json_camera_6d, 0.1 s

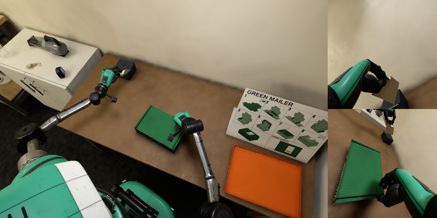R 88 93 959, 15 46 87, -47 -74 47, 21, tips 15 29 124, 21 65 125, 4 65 125, -12 65 122, -28 67 110. L -264 -215 1090, 36 -39 85, -17 87 47, 0, tips 16 -46 122, 23 -55 125, 6 -53 124, -10 -43 56, -22 -42 51. Base. Camera 1027, -7 -48 -87
{"right": {"position": [0.088, 0.093, 0.959], "rotation": [-0.869, 0.484, -0.102, -0.470, -0.744, 0.475], "gripper": 0.021, "thumb": [0.015, 0.029, 0.124], "index": [0.021, 0.065, 0.125], "middle": [0.004, 0.065, 0.125], "ring": [-0.012, 0.065, 0.122], "little": [-0.028, 0.067, 0.110]}, "left": {"position": [-0.264, -0.215, 1.090], "rotation": [0.918, 0.311, -0.247, -0.166, 0.866, 0.471], "gripper": 0.000, "thumb": [0.016, -0.046, 0.122], "index": [0.023, -0.055, 0.125], "middle": [0.006, -0.053, 0.124], "ring": [-0.010, -0.043, 0.056], "little": [-0.022, -0.042, 0.051]}, "base": [0.000, 0.000, 0.000]}

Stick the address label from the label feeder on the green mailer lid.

{"right": {"position": [0.088, 0.093, 0.959], "rotation": [-0.869, 0.484, -0.102, -0.470, -0.744, 0.475], "gripper": 0.020, "thumb": [0.015, 0.029, 0.124], "index": [0.021, 0.064, 0.125], "middle": [0.004, 0.065, 0.125], "ring": [-0.012, 0.066, 0.122], "little": [-0.028, 0.067, 0.110]}, "left": {"position": [-0.234, -0.165, 1.059], "rotation": [0.906, 0.327, -0.268, -0.163, 0.855, 0.492], "gripper": 0.000, "thumb": [0.017, -0.056, 0.118], "index": [0.021, -0.048, 0.121], "middle": [0.006, -0.050, 0.122], "ring": [-0.010, -0.043, 0.056], "little": [-0.021, -0.042, 0.051]}, "base": [0.000, 0.000, 0.000]}
